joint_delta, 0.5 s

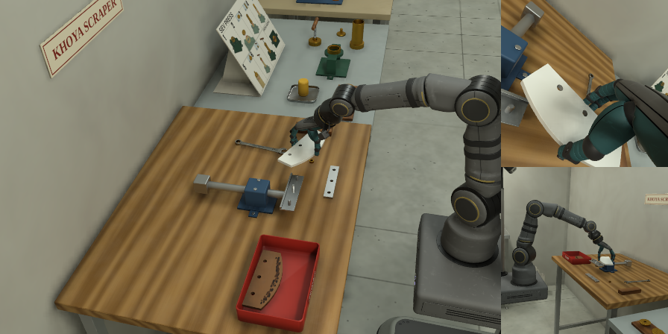R joints 37 5 22 107 -14 32 17, 505 -128 113, 0 -2 -100, 92 -40 1, 61, tips 13 4 104, 17 77 105, 3 78 105. Torso joints 462. Base. Camera 272 1031 1023, 25 -73 -63, -96 -28 -6

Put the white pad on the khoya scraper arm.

R461441568573687478253485t501527497i500483499m500490499 B500500500
